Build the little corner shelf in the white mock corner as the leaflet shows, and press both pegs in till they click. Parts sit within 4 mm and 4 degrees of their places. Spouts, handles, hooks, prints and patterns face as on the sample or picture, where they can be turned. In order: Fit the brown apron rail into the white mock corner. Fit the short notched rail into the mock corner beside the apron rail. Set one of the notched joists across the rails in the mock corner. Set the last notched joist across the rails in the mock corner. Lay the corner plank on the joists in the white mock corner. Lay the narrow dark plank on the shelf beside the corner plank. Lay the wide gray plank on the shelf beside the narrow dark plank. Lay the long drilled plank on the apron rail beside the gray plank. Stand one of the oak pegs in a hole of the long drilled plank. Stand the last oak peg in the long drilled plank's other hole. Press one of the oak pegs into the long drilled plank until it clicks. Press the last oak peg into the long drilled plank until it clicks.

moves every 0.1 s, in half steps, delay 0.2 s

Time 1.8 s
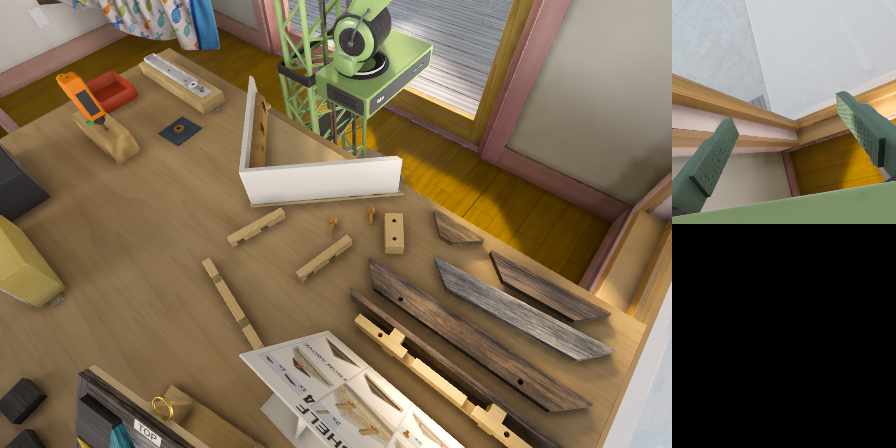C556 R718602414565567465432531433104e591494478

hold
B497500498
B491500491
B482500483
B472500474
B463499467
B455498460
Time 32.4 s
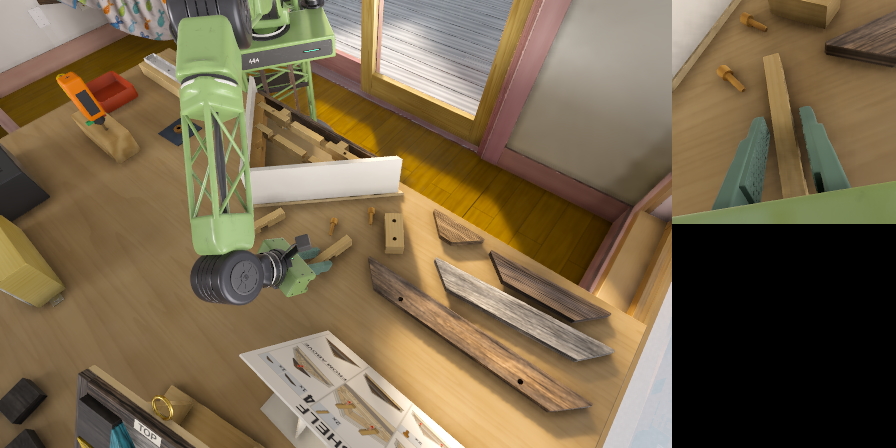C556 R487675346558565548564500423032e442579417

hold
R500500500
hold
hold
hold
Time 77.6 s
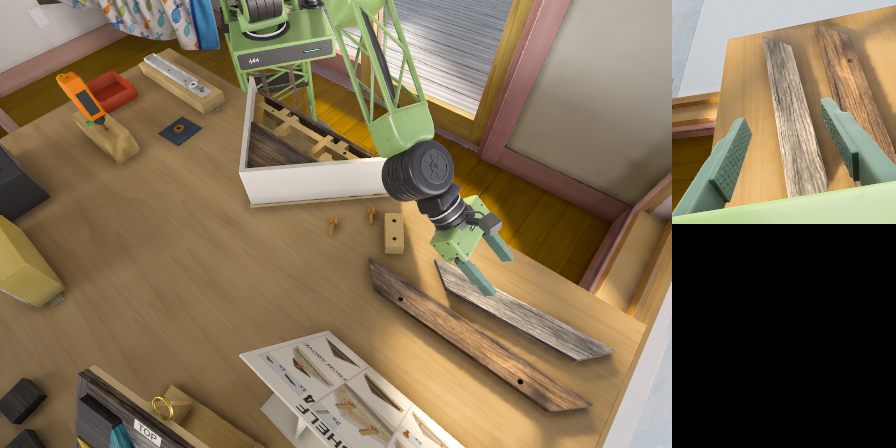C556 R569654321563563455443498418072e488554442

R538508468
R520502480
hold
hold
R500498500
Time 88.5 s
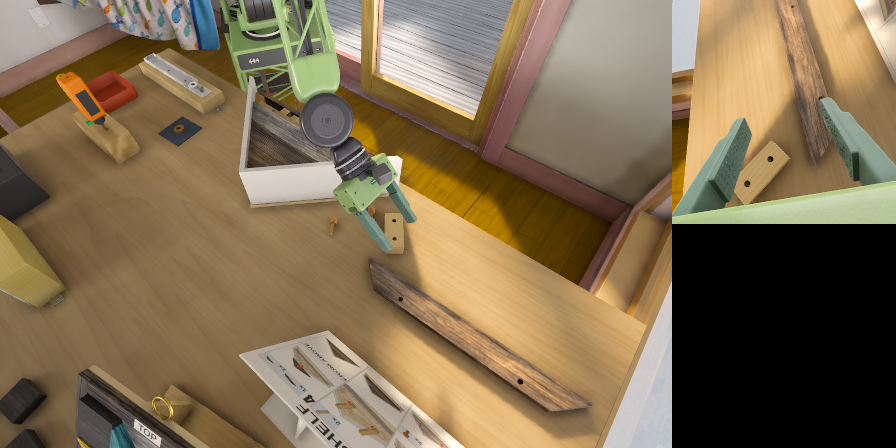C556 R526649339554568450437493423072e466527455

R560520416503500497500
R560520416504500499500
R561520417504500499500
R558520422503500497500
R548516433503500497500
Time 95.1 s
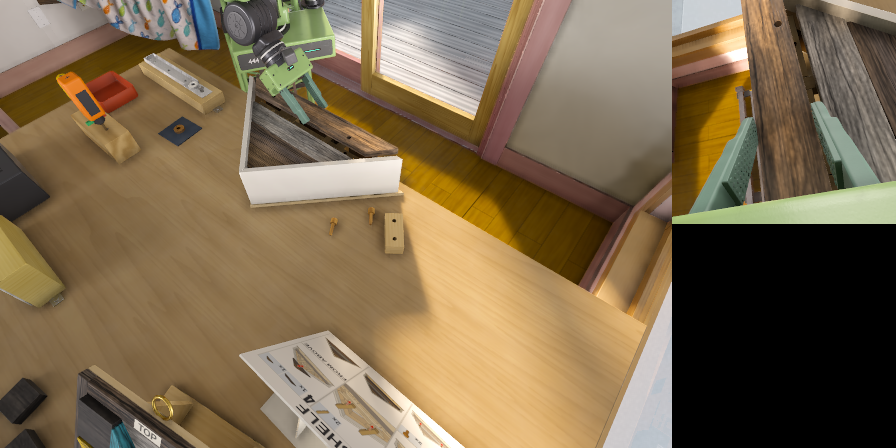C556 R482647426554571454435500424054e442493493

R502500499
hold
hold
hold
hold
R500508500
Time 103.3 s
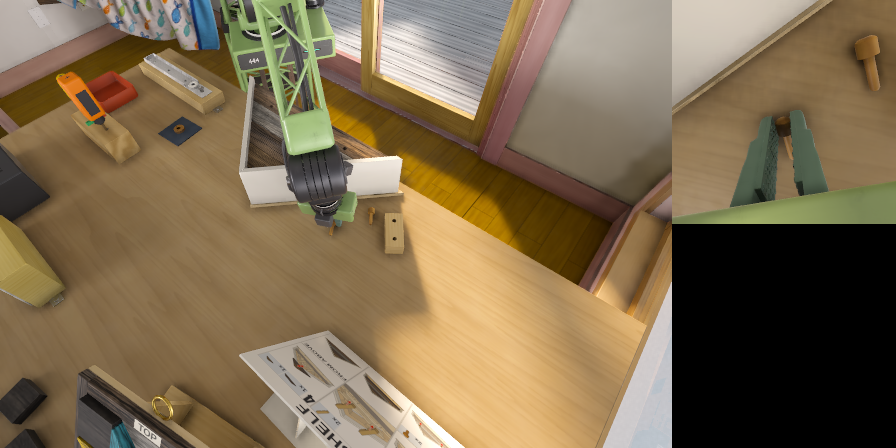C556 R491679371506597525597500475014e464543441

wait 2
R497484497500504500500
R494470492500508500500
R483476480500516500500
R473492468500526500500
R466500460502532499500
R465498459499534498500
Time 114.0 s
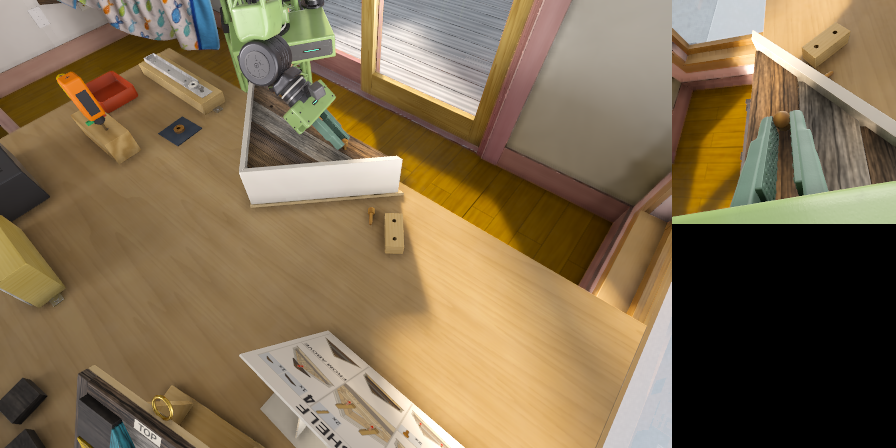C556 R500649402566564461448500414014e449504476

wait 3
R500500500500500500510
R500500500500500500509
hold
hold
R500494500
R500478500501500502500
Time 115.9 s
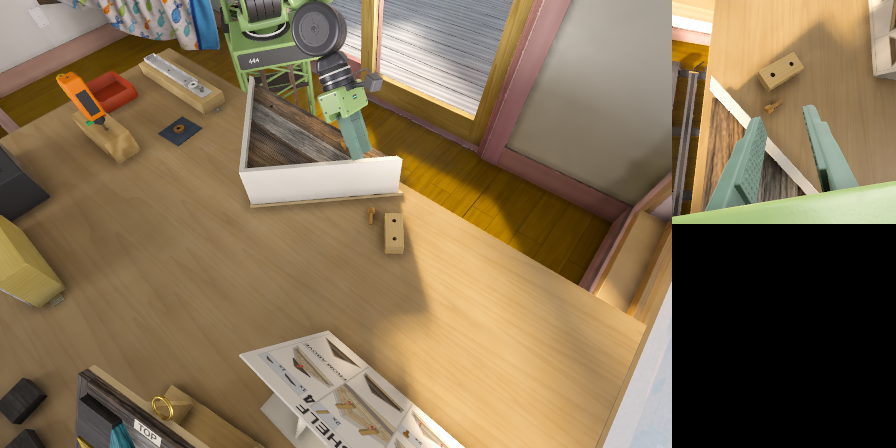C556 R509639381526580446462457418045e465501486

R510534463517504554500
R501556483529504549500
R494570500538504541500
R492576509545504535500
R492574515549502530500
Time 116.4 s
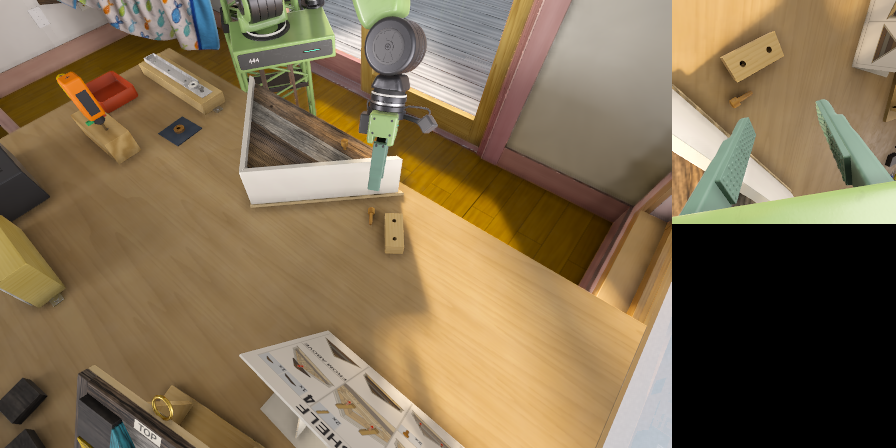C556 R513645369483588456483453413063e483515475

R494568515547500521500
R496556514543500513500
R495542510533500508500
R497528505521500506500
R500512503510500502500
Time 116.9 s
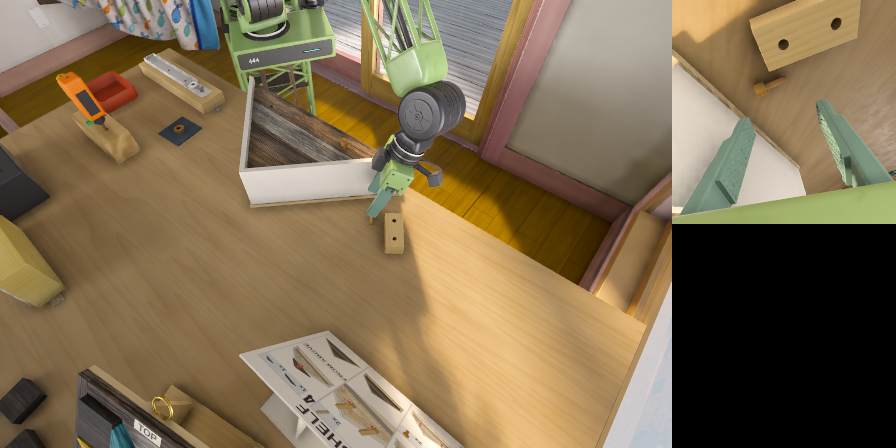C556 R511664372460592496490491401063e493537457

R501504502
hold
hold
R497512500498500501488
R493526501
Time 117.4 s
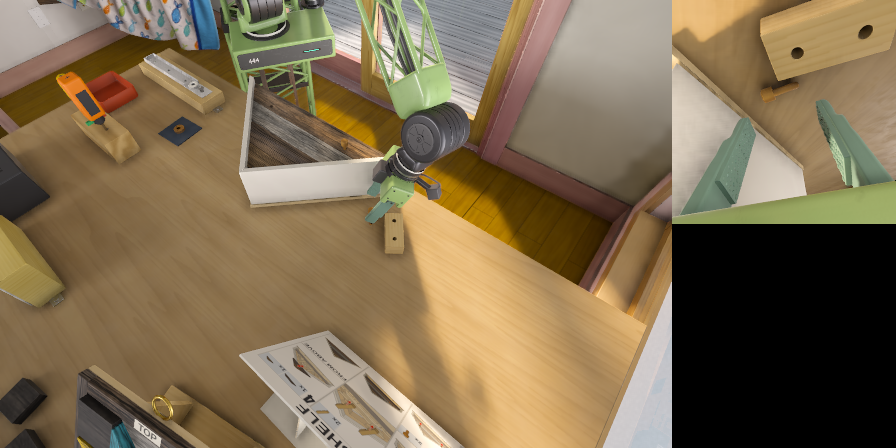C556 R511667373458591505490501400063e494542453

R493534501500502500500
R494532500
R497530500
R498524501
R500512500
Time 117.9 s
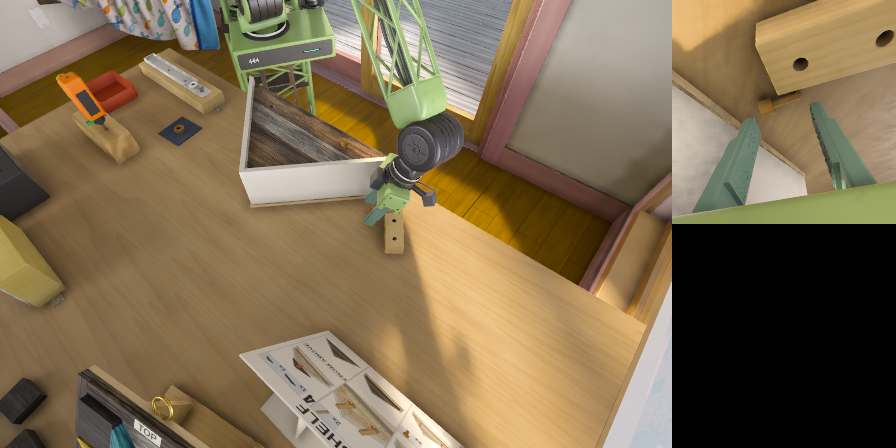C556 R509674373458591505489500401051e494545451

hold
R500500500499500498488
hold
R500500500500500500500
hold
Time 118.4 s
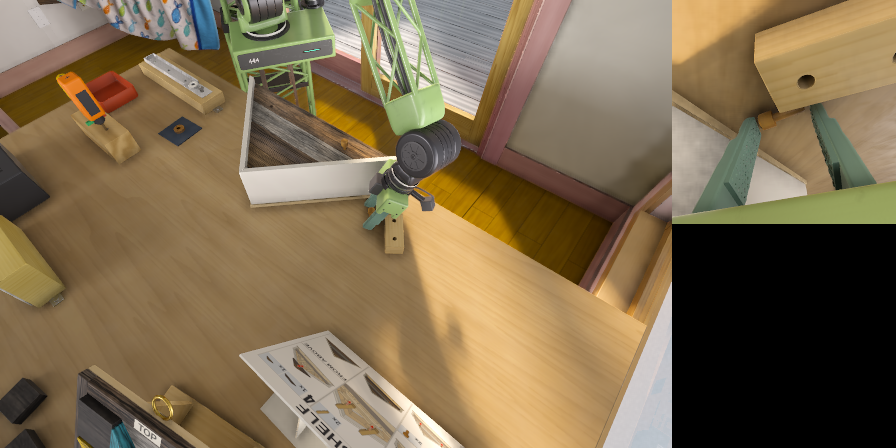C556 R509677373458591504489500401048e495546450

hold
R500500500500500500496
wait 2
R500484497500498500500
R499470493500494500500
R499476483500484500500
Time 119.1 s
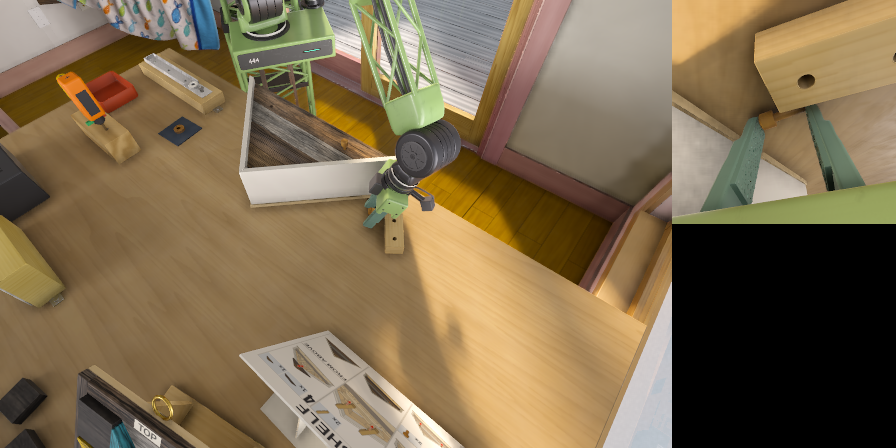C556 R509677373458591504490500401043e495546450

R497492471500476500500
R496500461500470500500
R495498460500466500500
R495500460498464501500
R498500460498466501500
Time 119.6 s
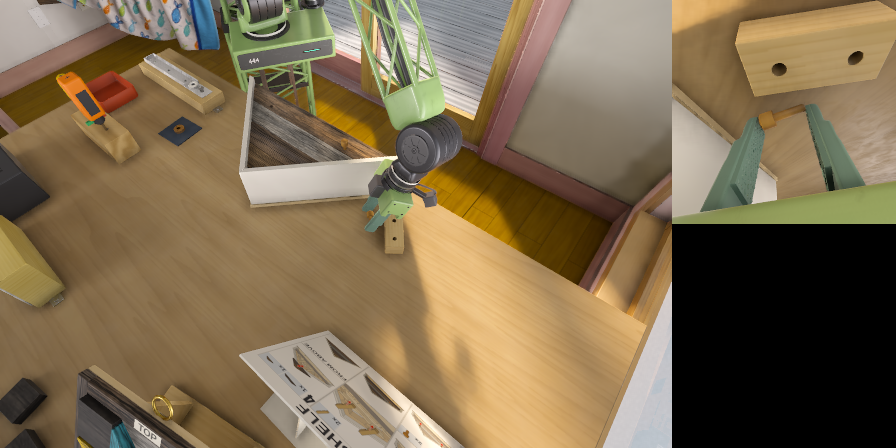C556 R508673366458591496510500401043e493545451

R498500460500466500500
R496500459500466500500
R498500460499466498500
R498500460499464498500
R498500460500464500500
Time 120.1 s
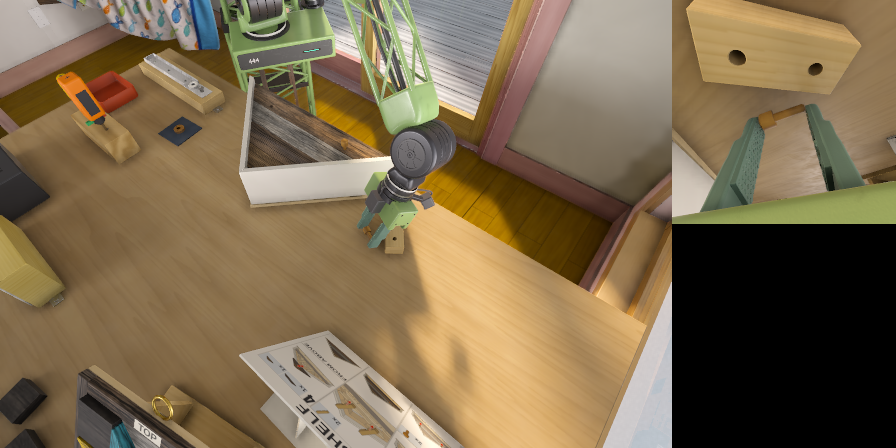C556 R508673355462591483542500409043e492546449

R500500460500466500500
R500500460499466498500
R499498462499466498500
R497498466500470500500
R500502472500476500500
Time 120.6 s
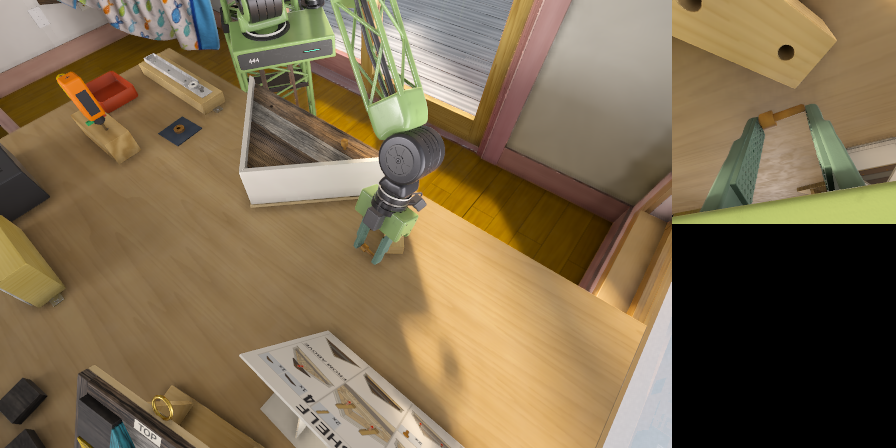C556 R507673344470591471570500428043e488546447

R500508482499484498500
R501516489499490498500
R500520494
R499520498500498500510
R498512501500500500509
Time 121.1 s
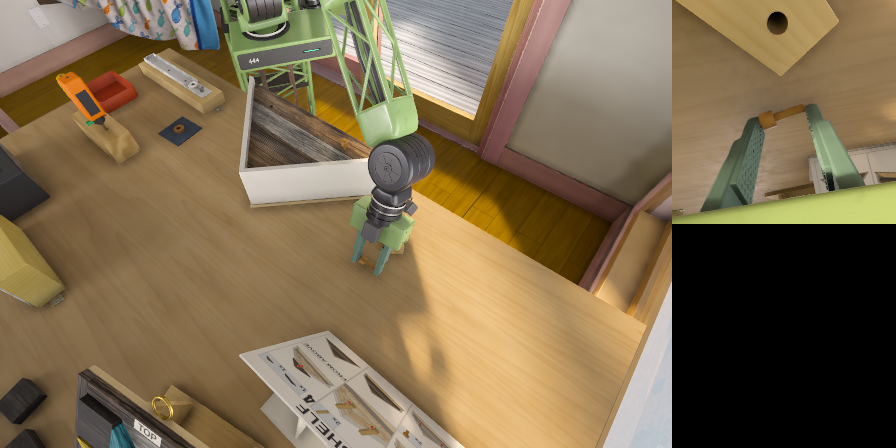C556 R507675338476591466581499442043e486548445

hold
hold
hold
hold
hold
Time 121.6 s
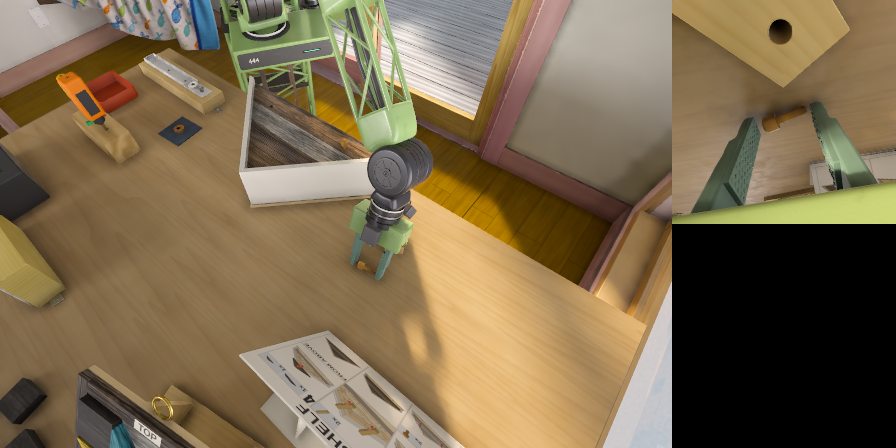C556 R507677338476591466581499442052e486549444

R500482500
R502466499497502500500
R502466496484512493500
R502478493474522485500
R503484495472526479500
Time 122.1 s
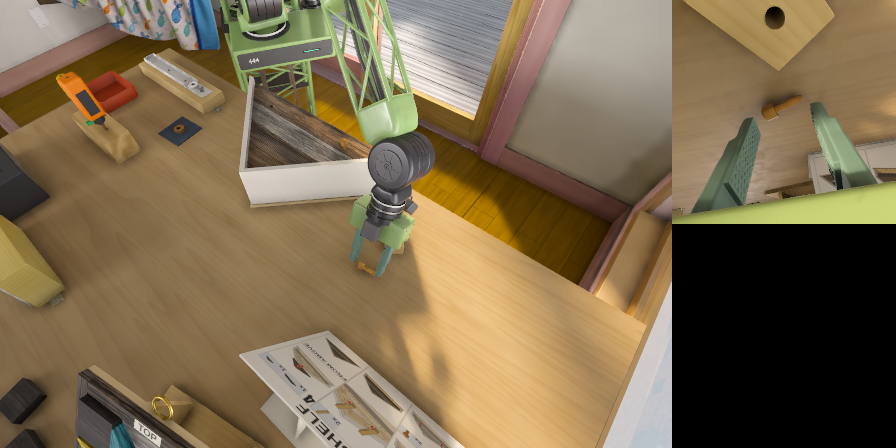C556 R507672338476590464580497440052e486547445

R503488495472524476500
R503492495475522474500
R500490497478522468500
R502494499482522466500
R502496499487522463500
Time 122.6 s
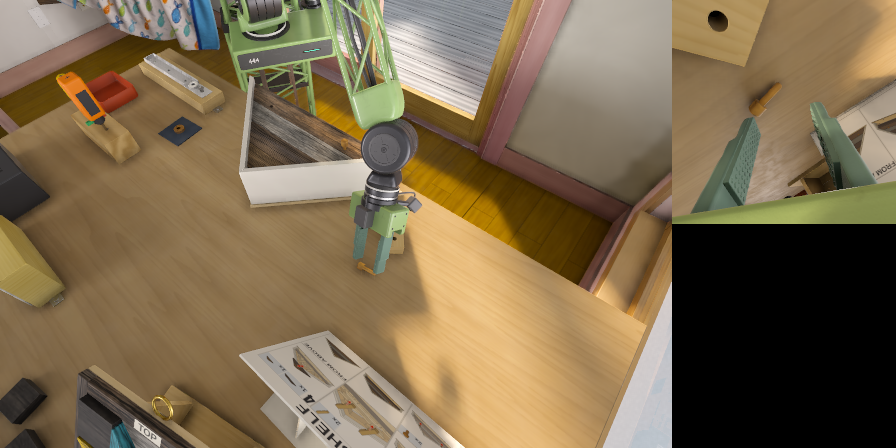C556 R508669336485583446560465428052e484540450

R503496500492522457488
R500496503497522453500
R498498504501524452500
R498502504504524452500
R500500506506522451500
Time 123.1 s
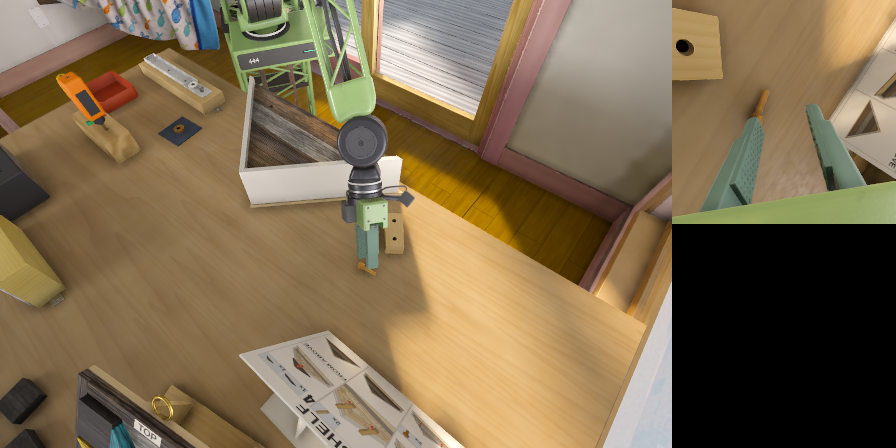C556 R508667336505580441525441423040e477535451

R498500507508520457500
R498500504508516467500
R501500504508512472500
R498500504508512475500
R498498504511514470500
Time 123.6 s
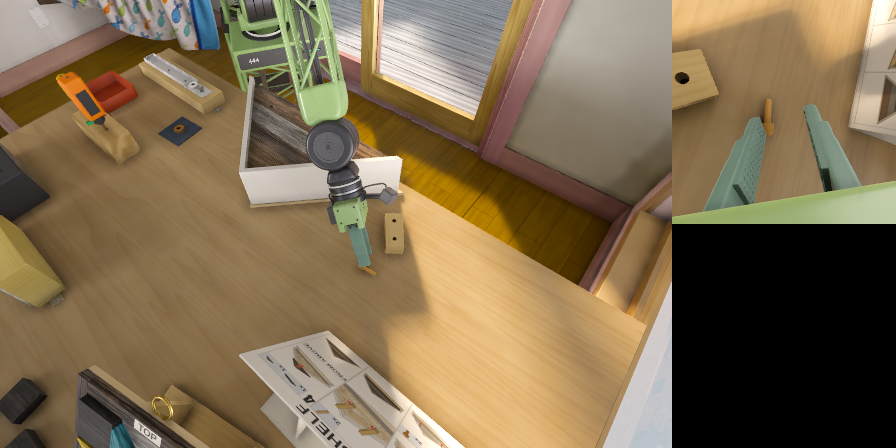C556 R508667338525578442486444418040e469534450

R501498504515518461500
R498498507518518459500
R498498507520518459500
R498498507525516461500
R498500507528514465500
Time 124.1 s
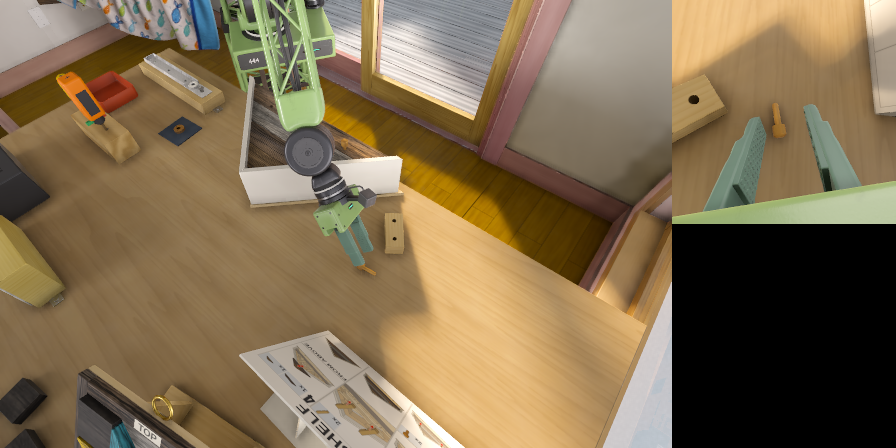C556 R508667339542574447457465417040e463534448

R498500507528512471500
R500500506522508479500
R498502504514504486500
hold
hold
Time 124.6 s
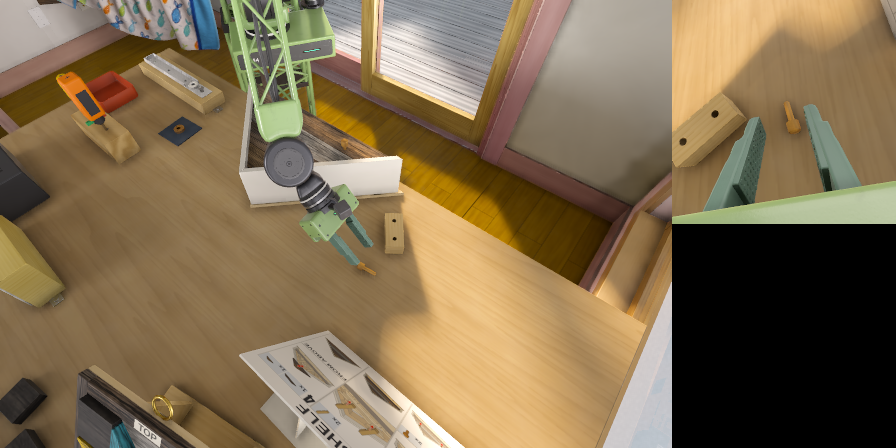C556 R507667341556572459443497418040e457536444

hold
hold
R503510495501496502488
R507520489501490502500
R508532488500488500500
R507536489500488500500
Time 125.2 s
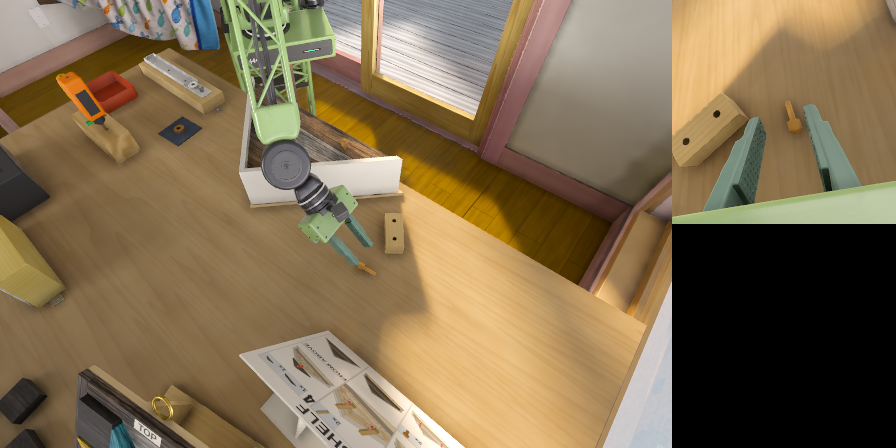C556 R508667341557572460443500418039e456538443

R505536493
R500528497
R500514500
hold
hold
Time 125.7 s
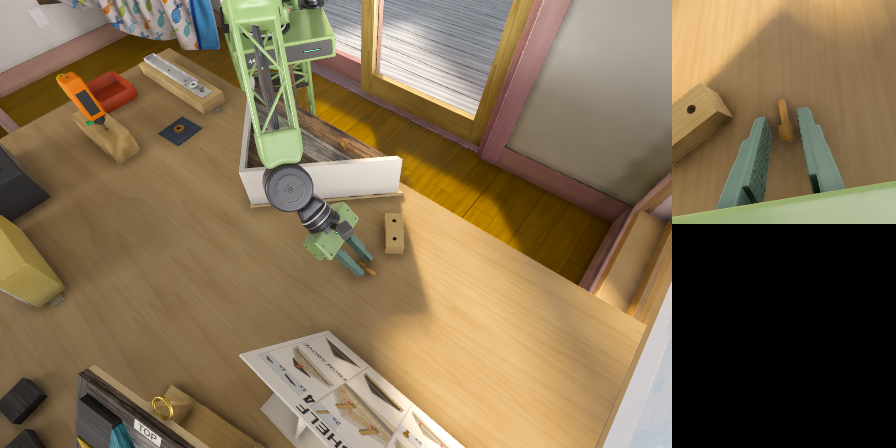C556 R509676338560572465450500413028e456545437

R500498500500500500479
hold
hold
hold
hold
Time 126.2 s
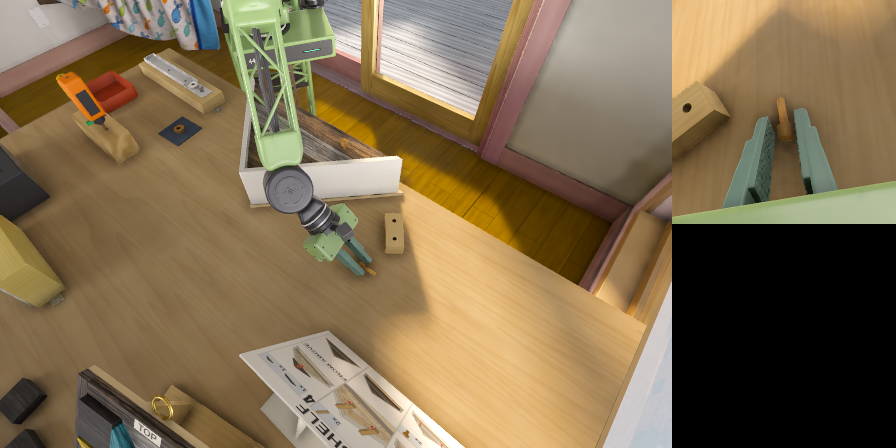C556 R509677338560572465450500413016e456546437

hold
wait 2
R500482500497500500500
R500460500494498502500
R497440503486498509500
R493434504480498514500
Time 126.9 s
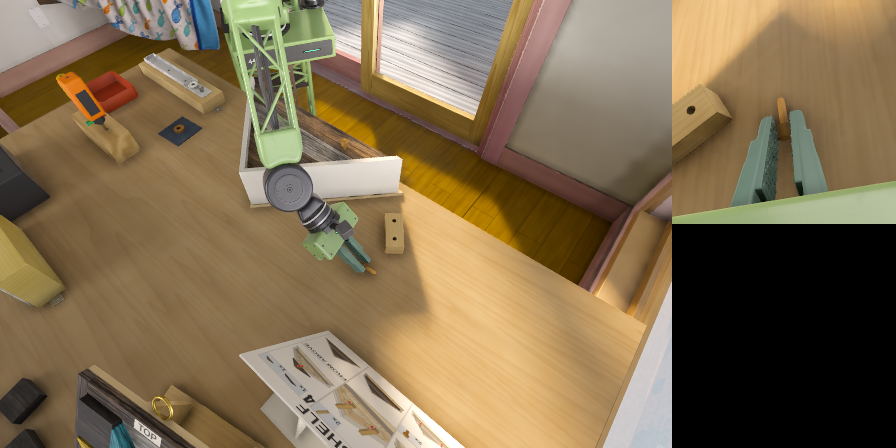C556 R509674338560572464450498413014e456545438

R486428514477498519500
R483428523477498525500
R476434536479496528500
R469442547482496531500
R462454561486496533500
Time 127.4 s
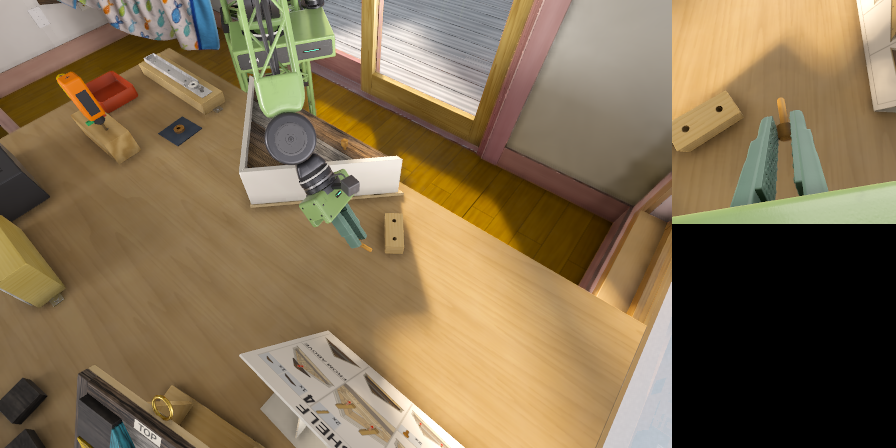C556 R506655342548573451455473415014e457529450

R460464573490496535500
R453478584494496536500
R450486592498494535500
R448490596498494535500
R446492598500494537500
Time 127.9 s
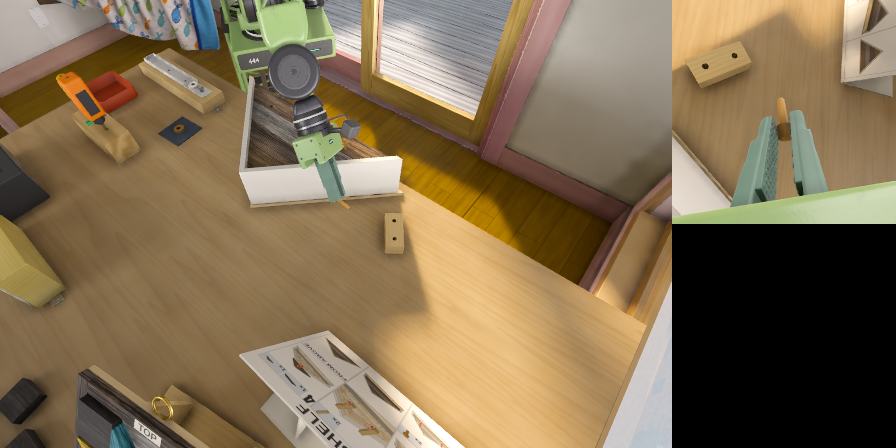C556 R494644361526579445471452417014e457511470

R449492598501492536500
R448494596503492534500
R448494596504492536500
R450492595505490537500
R450490592507490536500
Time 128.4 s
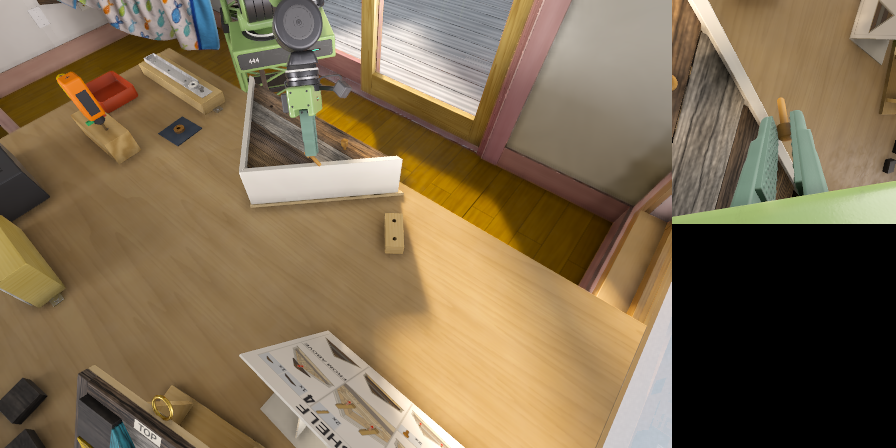C556 R480640387503584446495446416014e456497488

R451490591507490533500
R453490590508490535500
R452488588511490535500
R455488586513490534500
R456488584514490532500
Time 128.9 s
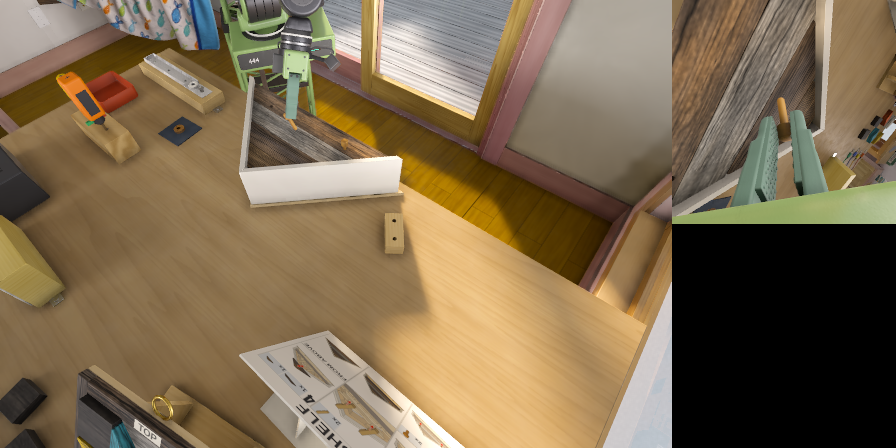C556 R466637412481584450521454414014e456489504

R456492582516490531500
R460498576517490530500
R468506564520492530500
R472516550522492529500
R482528534521492524500
